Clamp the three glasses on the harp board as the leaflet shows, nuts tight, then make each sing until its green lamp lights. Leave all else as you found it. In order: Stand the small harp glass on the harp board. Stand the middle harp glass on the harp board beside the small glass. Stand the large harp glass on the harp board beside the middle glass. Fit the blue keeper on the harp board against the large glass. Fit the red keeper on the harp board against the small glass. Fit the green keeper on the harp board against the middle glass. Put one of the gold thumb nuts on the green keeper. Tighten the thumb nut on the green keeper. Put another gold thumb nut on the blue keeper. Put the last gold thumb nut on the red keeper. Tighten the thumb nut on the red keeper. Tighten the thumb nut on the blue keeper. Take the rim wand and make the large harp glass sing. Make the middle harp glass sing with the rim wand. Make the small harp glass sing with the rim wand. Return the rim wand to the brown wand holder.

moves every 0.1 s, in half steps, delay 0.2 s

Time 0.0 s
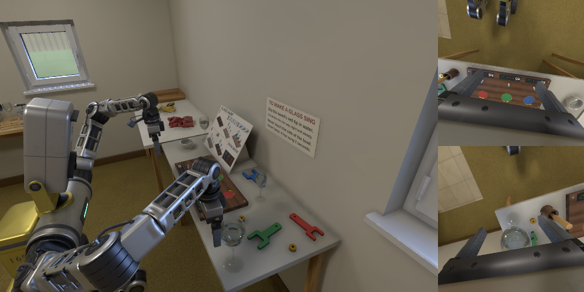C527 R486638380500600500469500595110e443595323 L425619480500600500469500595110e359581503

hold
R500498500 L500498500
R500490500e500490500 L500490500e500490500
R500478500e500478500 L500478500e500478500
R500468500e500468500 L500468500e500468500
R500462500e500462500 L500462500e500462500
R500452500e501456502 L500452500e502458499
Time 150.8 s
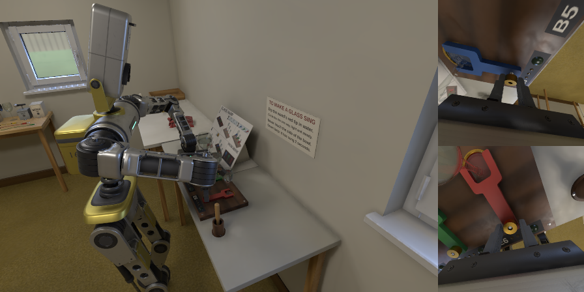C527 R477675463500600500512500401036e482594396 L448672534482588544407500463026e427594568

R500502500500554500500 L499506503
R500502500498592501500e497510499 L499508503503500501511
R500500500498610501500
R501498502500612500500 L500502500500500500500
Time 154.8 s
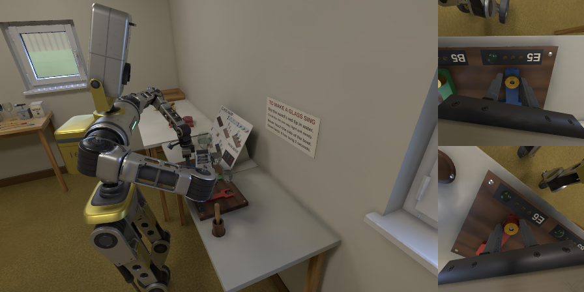C527 R477675463500600500403500526036e479603392 L448675534500600500476500597036e402584576

R500500500500388500500e508474512 L500500500500394500500
R500500500500388500500 L500500500500394500500
R500500500500388500500 L500500500500394500500
R500500500500386500500 L500500500500394500500
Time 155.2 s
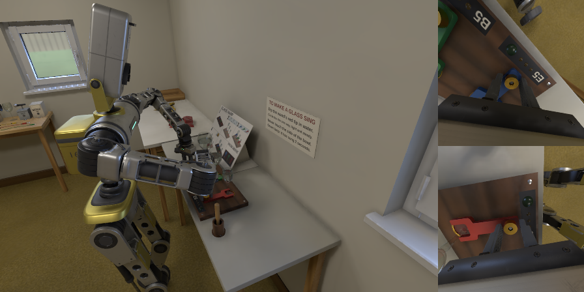C527 R476675463500600500415500447036e481598394 L448675534500600500415500553036e402584576

R500500500500386500500 L500500500499394498500
R500500500500396500479e505480507 L500500500499400498479
R501498502502440499500 L500500500500442500500
R500500500500492500500 L500500500500494500500
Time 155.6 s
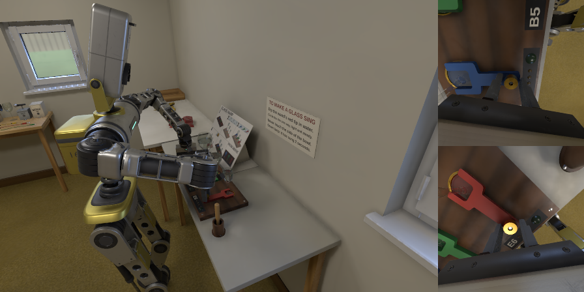C527 R477675463500600500482500402036e482595395 L448675534500600500403500478036e401585576

R499500498500550500500 L500500500500546500500
R499500498500592500500 L500500500500586500500e504494501
R499500498500610500500 L500500500500604500500
R499500498498612501500 L500500500500606500500
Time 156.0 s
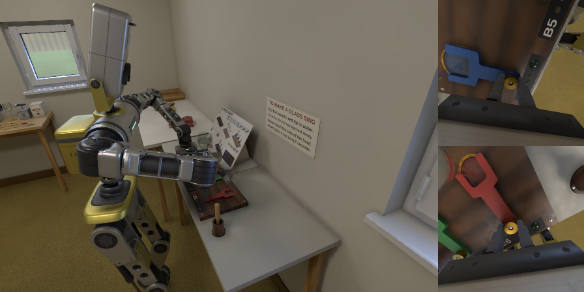C527 R477675463500600500494500400026e482594396 L448675534500600500406500467027e401585576

R499500498498614501500e495516493 L502500499500606500500
R499500498500614500500 L502500499500606500500
R499500498500614500500 L502500499500606500500
R499500498498612501500e494520494 L504500499500606500500
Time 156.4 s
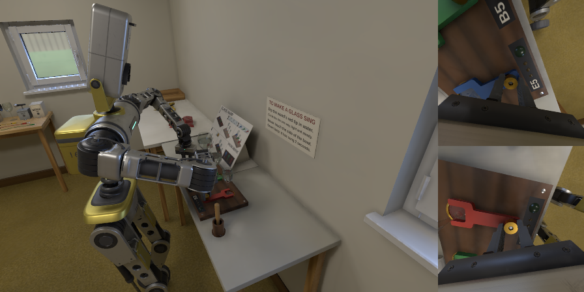C527 R477675463500600500423500436026e481598394 L447675534500600500409500541027e401584576

R499500498501612502500 L504500499500606500500
R499500496501614502500 L504500499500606500500
R499500496500614500500e492520495 L506500498500608500500e508494499
R499498498498612501500 L506500498499600498510
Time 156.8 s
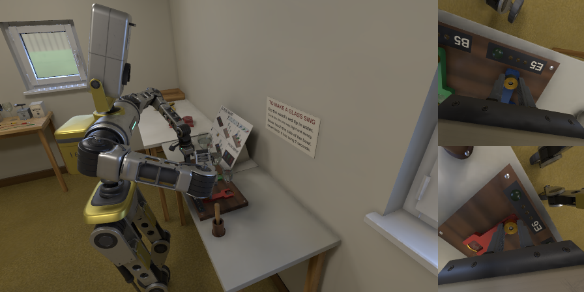C527 R477675463500600500401500513026e479602393 L447676535500600500464500593026e401584576

R500498500499612503500 L505500496499558498500
R500498500500614500500 L499500498502506499500
R499498498500614500500e490524495 L497500499500454500500
R499498498500612500500 L500500500500414500500
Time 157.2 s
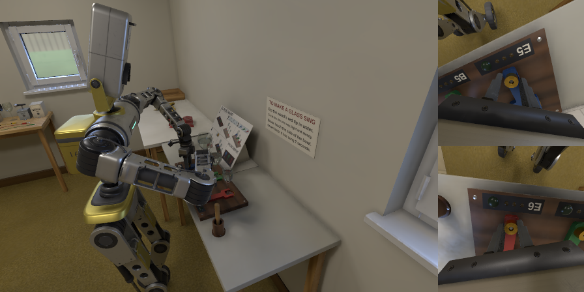C527 R477675463500600500442500582026e477607392 L448676534500600500527500596036e402583576

R501498497500612500500 L500500500500396500500
R501498497500612500500 L500498500500394500500
R501498497500614500500e484524497 L500500500500394500500
R501498497500614500500 L500500500500394500500
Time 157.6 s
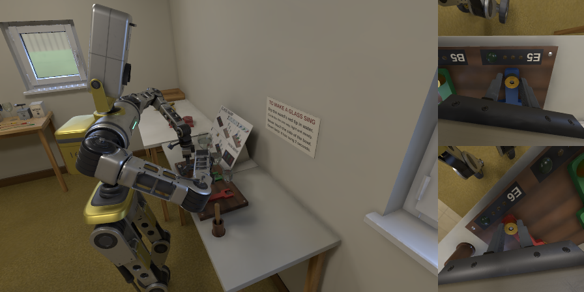C527 R477675463500600500521500598026e474613391 L448676534500600500476500597036e402584576

R499498498500612500500 L499500498500394500500
R499498498500604500500 L499500498500394500500
R499498496500568500500e489514500 L500500500500394500500e502496499
L500500500500394500500
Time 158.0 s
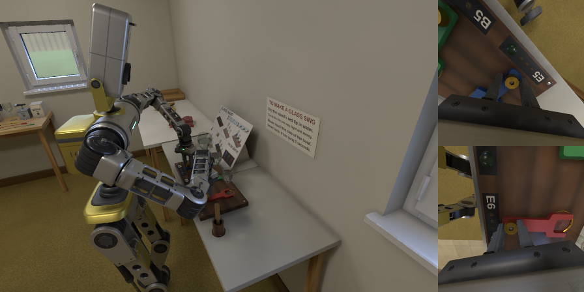C527 R477675463500600500586500551026e470619391 L448676534500600500415500552036e401585576

R499498496 L500498500499394498500
L499498498500402500500
L499500498500436500500
hold
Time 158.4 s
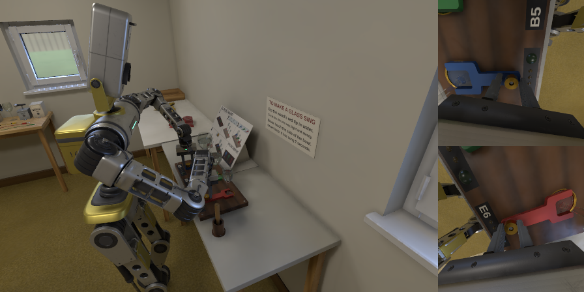C527 R477675463500600500597500523026e469621391 L448676534500600500403500477036e401584576

hold
L500498500
hold
hold
hold
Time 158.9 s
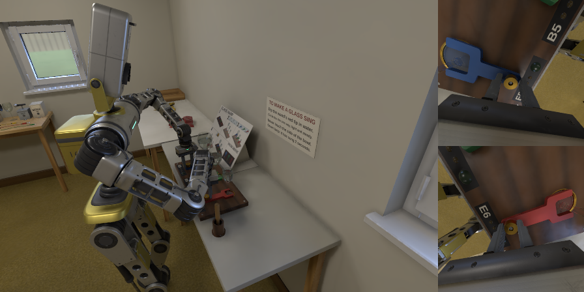C527 R477675463500600501597500523026e469621391 L448676534500600500413500451036e401585576

hold
L499498498
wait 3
R499498496498494501510 L500500500500504500478
R499498496498482501500 L500500500500516500500
R499498498500444500500 L500500500500552500500
R501500502500408500500 L500500500500586500500
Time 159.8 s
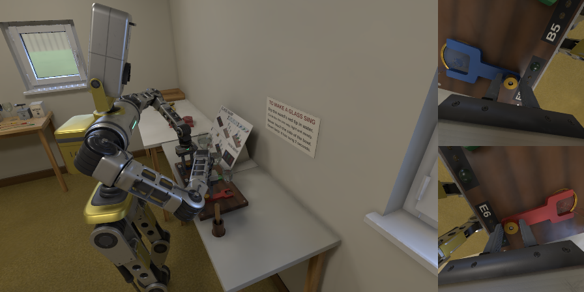C527 R477675463500600500597500525036e469621391 L448675534500600500411500453036e401585576

R501500502500392500500 L500500500500602500500
R500500500500388500500e521468499 L500500500500606500500
R500500500501388502500 L503500501500606500500
R500500500501388502500 L503500501500606500500
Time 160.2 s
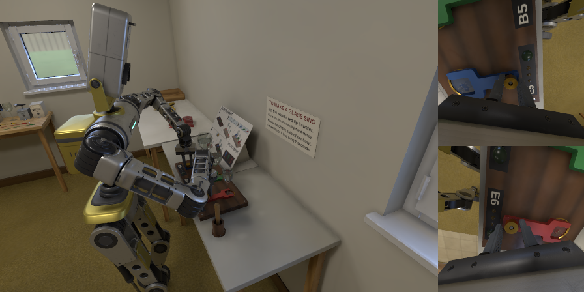C527 R476675463500600500561500579036e472617391 L448675534500600500401500513027e401585576

R500500500500388500500e518470502 L503500501500606500500e506494500
R500500500500386500500 L504500501500606500500
R501500502500386500500 L504500499500606500500
R500500500501388502500 L506500498499608498500
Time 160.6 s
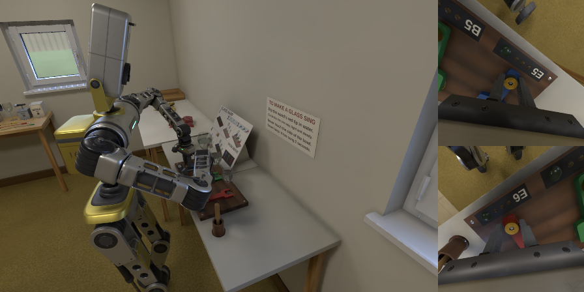C527 R476675463500600500483500599036e475611391 L447675534499600500439500579027e401584576

R502500499500388500500e512472504 L506500498499608498500
R502500499500388500500 L508500497499598498510
R500500500500388500500 L507500495499558498509
R500500500500388500500 L503500497500508500500
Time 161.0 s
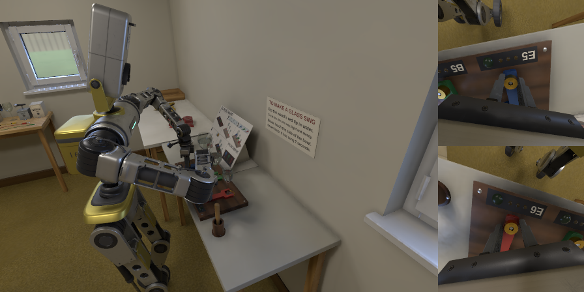C527 R477675463500600500416500554036e478605392 L447675535499600500511500599027e401584576

R500500500500388500500e509474507 L500500500500454500500
R498500501500388500500 L500500500500414500500
R500500500500388500500 L500500500500396500500
R500500500500386500500 L498500501500394500500
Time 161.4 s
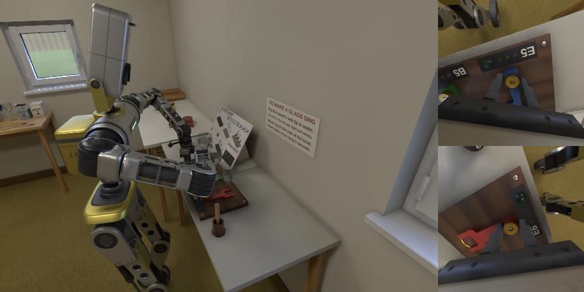C527 R477675463500600500403500475036e480600393 L448675534500600500505500600036e402584576

R500498500500386500500 L500498500500394500500
R500500500500388500500e505478509 L500500500500394500500e503498501
R500500500500388500500 L500500500500394500500
R500500500500396500479 L500500500500394500500
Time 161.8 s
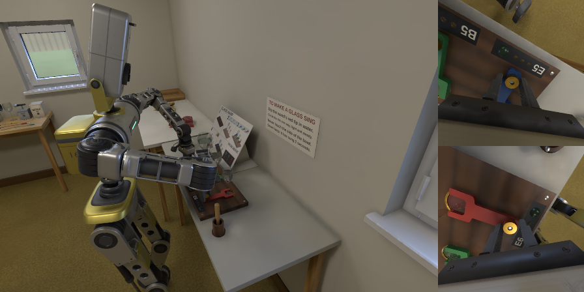C527 R476675463500600500453500412036e481597395 L448675534500600500433500575036e401584576

R500500500500438500500 L498500501500394500500
R502500499500492500500 L500500500500394500500
R501500497500550500500 L500500500500394500500
R501500497500592500500e498510494 L500500500500402500479
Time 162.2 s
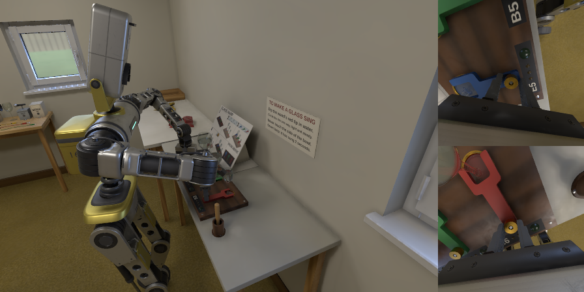C527 R476675463500600500509500400026e482593396 L448675534500600500400500506036e401585576

R501500497498610501500 L500500500500442500500
R501500497498614501500 L500500500500492500500
R501500497500616500500 L500500500499546498500
R501500497500616500500e495518491 L500500500499586498500
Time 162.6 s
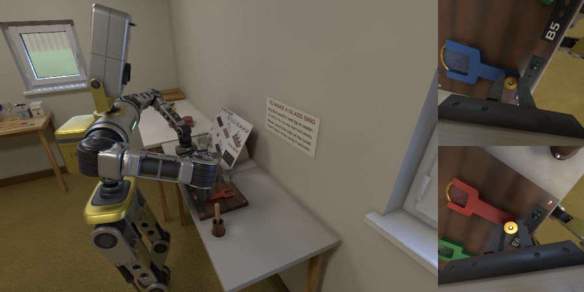C527 R476675463500600500447500415026e482595395 L448675534500600500411500454027e401585576

R501500496498614501500 L500500500502604499500
R501500496498614501500 L500500500502606499500e504496501
R499500496498616501500 L502500499500606500500
R499500496498616501500 L502500499500606500500
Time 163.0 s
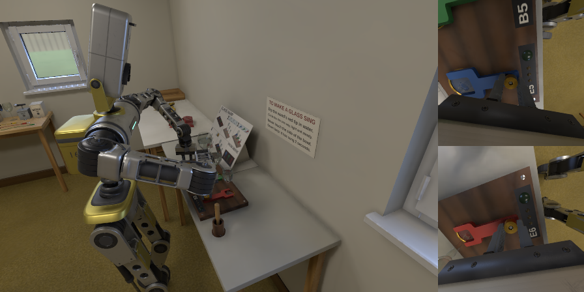C527 R477675463500600500402500481026e480600394 L448675534500600500401500513027e401585576

R499500496499614503500e493518492 L502500499500606500500
R499500496501614502500 L504500499500608500500
R499500496500614500500 L504498499500608500500
R497498497499614503500 L504498499499606498500e508492499
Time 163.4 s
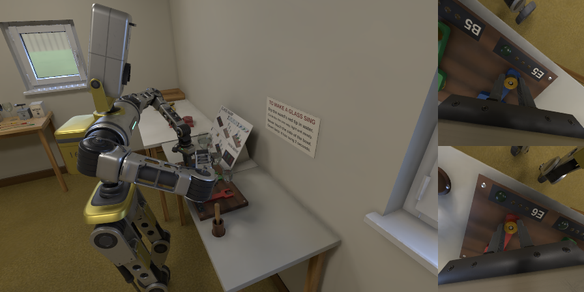C527 R477675463500600500420500559026e479604393 L447675534500600500439500579027e401584576

R497498497499616503500 L505498496499606498500
R497498497501616502500 L505498496499598498510
R497498497500614500500e488524496 L505498496499558498500
R497498499500614500500 L503498497499508498500
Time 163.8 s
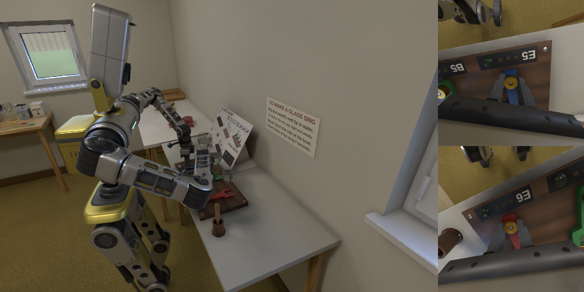C527 R477675463500600500490500599026e476610391 L447675535499600500511500599027e402583576

R497498499501614502500 L499500498500454500500
R497498499501614502500 L497500499500414500500
R497498499500614500500e481528500 L500500500500396500500
R497498499500606500510 L500500500500394500500
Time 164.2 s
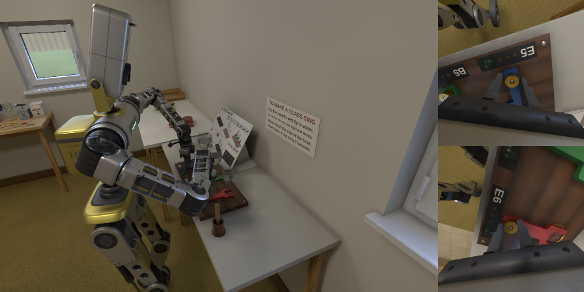C527 R477675463500600500566500575026e473616391 L448675534500600500505500600037e402583576

R497498499500564500500 L500500500500394500500
R497498499500510500500 L500500500500394500500
R500500500500452500500 L500500500500394500500
R500500500500410500500e519472500 L500502500499394498500
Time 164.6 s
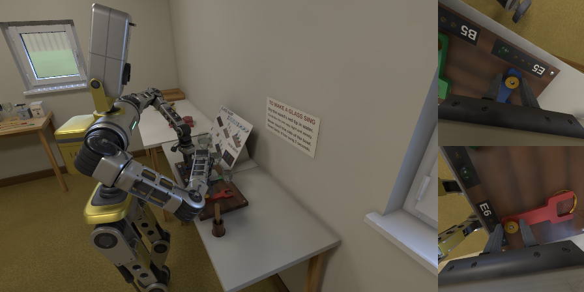C527 R476675463500600500596500527036e469621391 L448675534500600500433500575037e402584576

R500500500500392500500 L500500500499394498500
R502500499500388500500 L500500500500394500500
R502500499500388500500e520470501 L500500500500394500500
R500500500500388500500 L500500500500402500478
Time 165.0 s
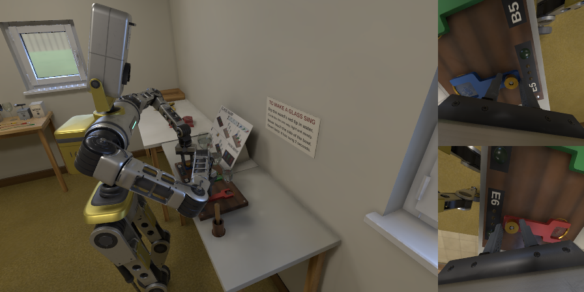C527 R476675463500600500561500579036e472616391 L448675534500600500400500506037e401585576

R500500500500388500500 L500500500500442500500
R500500500500388500500 L500500500500492500500
R500500500500388500500e515470505 L500500500500548500500e503492501
R498500501500388500500 L500500500500586500500
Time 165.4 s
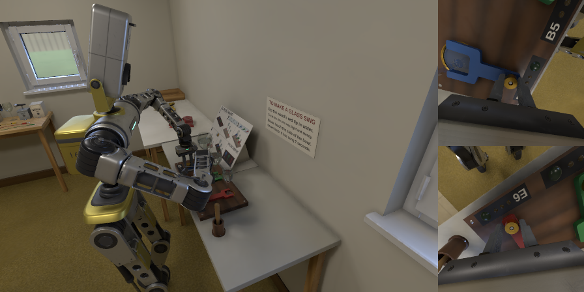C527 R477675463500600500483500599036e476611391 L448675534500600500411500454026e401585576

R501498502500388500500 L500500500500604500500
R500500500498386501500 L500500500500606500500
R500500500500386500500e510474509 L502500499500606500500
R500500500500388500500 L503500501500606500500
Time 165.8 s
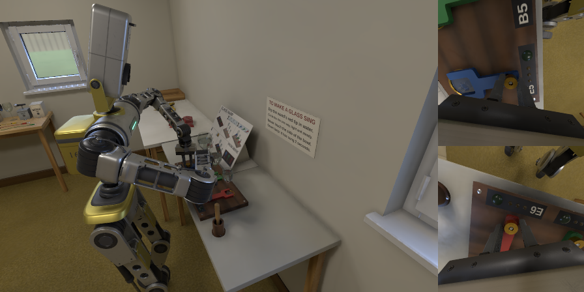C527 R476675463500600500416500554036e478605392 L448675534500600500401500514026e401585576

R500500500500388500500 L503500501500606500500
R500500500500388500500 L504500501500606500500
R502500499500388500500 L504500499500606500500
R502500499500388500500e507476508 L506500498500608500500
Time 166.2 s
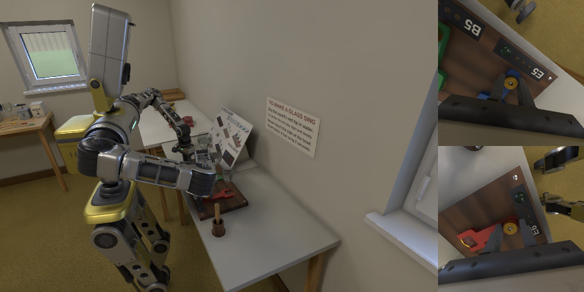C527 R476675463500600500403500475036e480600393 L447675534500600500439500579026e401584576

R502500499500388500500 L506498498500608500500
R500500500500388500500 L505498496500600500500e507494502
R500500500500386500500 L507498495499564498500
R500500500500394500500
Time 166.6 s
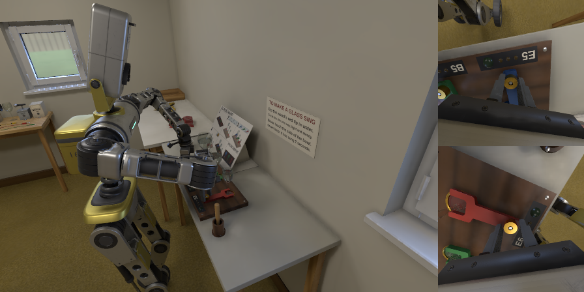C527 R477675463500600500452500412036e481596395 L447675535499600500512500599026e401584576

R500500500500434500500
R500500500500476500500
hold
hold
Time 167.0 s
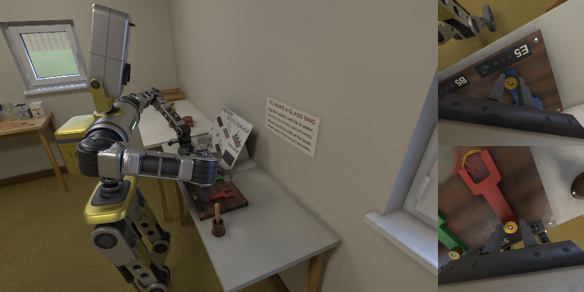C527 R476675463500600500511500401036e482593396 L447675535499600500530500595026e402583576

hold
R502500499501506502479 L506498494499494498510
R502500499501518502500e500496500 L506498494499482498500
R501500497500554500500 L501500497500448500500
R501500497499590498500 L500502500500414500500
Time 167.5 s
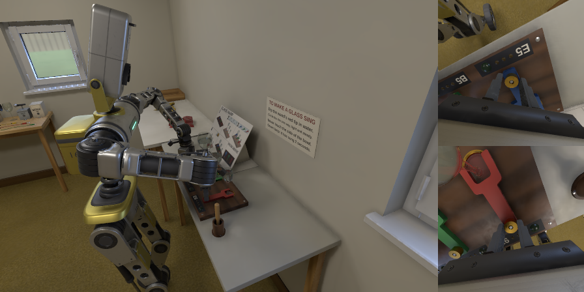C527 R476675463499600500508500400026e482593396 L448675534500600500527500596036e402583576

R501500497498610501500 L500500500500398500500
R501500497498614501500e496516495 L500500500500394500500
R501500497498614501500 L500500500500394500500
R501500496498614501500 L498500501500394500500
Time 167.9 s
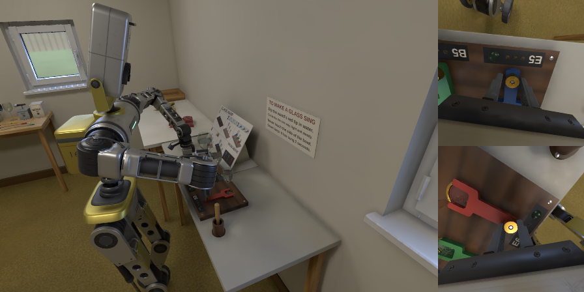C527 R476675463499600501446500416026e481596395 L448675534500600500467500594036e402584576

R501500496498614501500 L500500500500394500500
R499500496498614501500e494520494 L500500500500394500500
R499500496498614501500 L500500500500394500500
R499500496498614501500 L500500500499394498500
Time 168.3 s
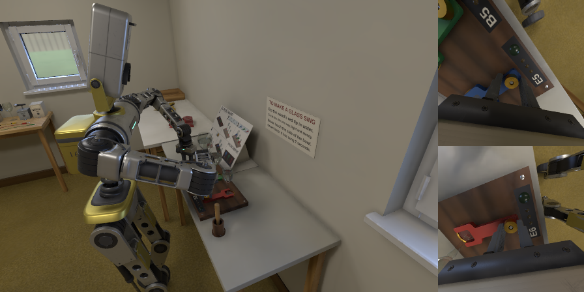C527 R477675463500600501402500482026e480600393 L448675534500600500410500544036e401584576

R499500496498614501500e492522495 L500500500499394498500
R499500496499614503500 L499498498500402500479
R499500496499614503500 L499498498500442500500
R497500497499614503500e490522495 L499500498500492500500
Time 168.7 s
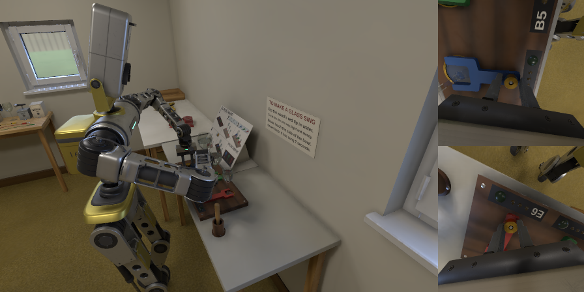C527 R477675463501600500421500561026e479604392 L448675534500600500405500469036e401585576

R497500497500614500500 L500500500500546500500
R497500497500614500500 L500500500500586500500e506494500
R497500497501614502500 L500500500500604500500
R497500499501612502500 L500500500500606500500
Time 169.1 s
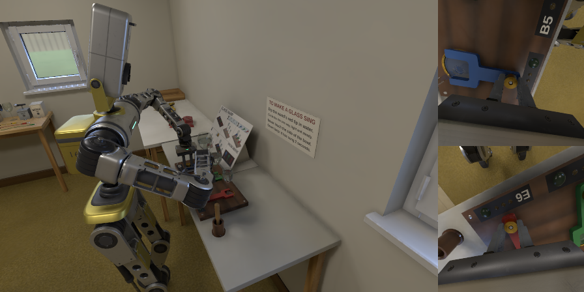C527 R477675463501600500491500600026e476609391 L448675534500600500403500475027e401585576

R497500499501602502500e487524498 L502500499500606500500
R497500499501588502500 L502500499500606500500
R497500499500564500500 L502500499500608500500
R499500498498542501500 L504500499500608500500
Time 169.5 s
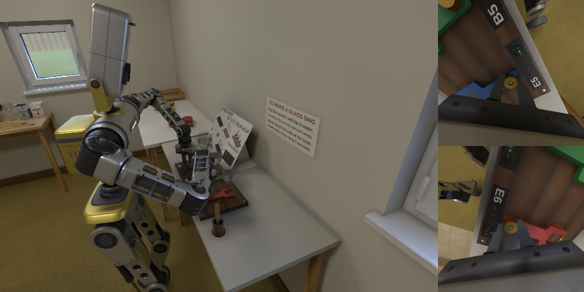C527 R477675463500600500562500578026e473615391 L447675534500600500413500550027e401584576

R499500498498522501500 L504500499500606500500
R499500498500512500500 L506500498502606499500e511494500
L506500498499606498500
L505500496499600498500
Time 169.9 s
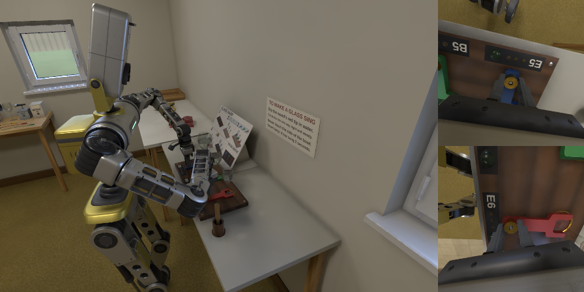C527 R477675463500600500580500560027e472617391 L447675535499600500473500596027e401584576

L505500496499564498500
hold
L504500494499504498500
hold
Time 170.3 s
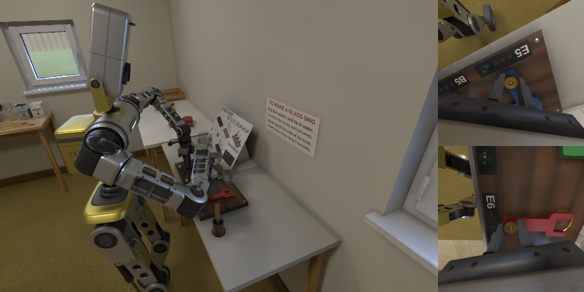C527 R477675463500600500581500559027e471618391 L447675535499600500530500596027e402583576

R499500498500506500500 L504500494499500498510
R499500498501532502500 L504500494499494498500
R499500498501558502500 L502500499500482500500
R497500499498554501500e494510502 L500500500500448500500
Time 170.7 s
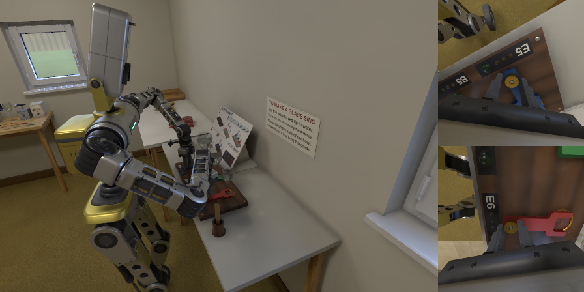C527 R477675463500600500583500556027e471618391 L448675534500600500530500595037e402583576

R497500499498536501500 L500500500500414500500
R498500501500520500500 L500500500500398500500
R498500501500512500500 L500498500500394500500
L500500500500394500500
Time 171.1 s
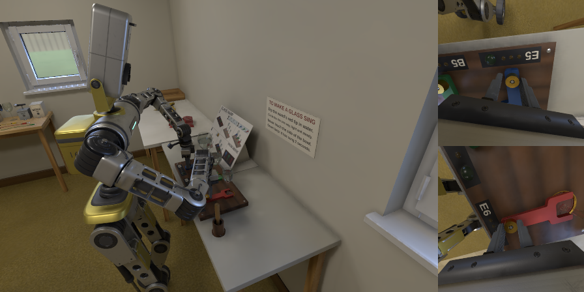C527 R477675463500600500596500526026e470620391 L448675534500600500486500599037e402584576

L498500501500394500500
L500500500499394498500e498498501
L500500500499394498500
L500500500500394500500
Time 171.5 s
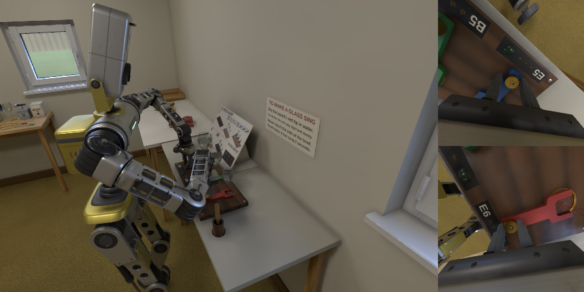C527 R477675463500600500597500524026e470620391 L448675534500600500420500560037e401585576

L498500501500394500500
L500500500500394500500
L500500500500400500500
L500500500500436500500
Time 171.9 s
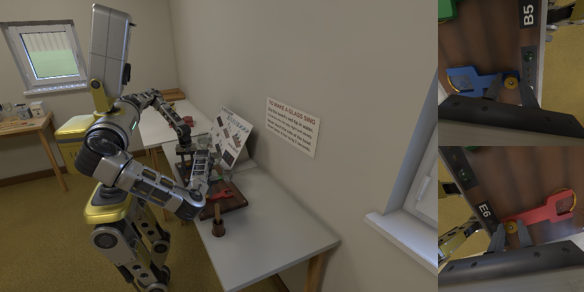C527 R477675463500600500597500524026e470620391 L448675534500600500401500487037e401585576

hold
hold
hold
hold
